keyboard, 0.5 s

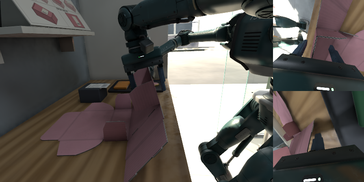R 22 269 812, -26 77 -59, 32 64 70, 0. L 33 152 459, 20 98 -1, -98 20 1, 74. Base. Camera 303, -2 32 95, 100 5 0

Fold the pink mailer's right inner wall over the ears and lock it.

L> d11 r11 w7 e1 l3 x43
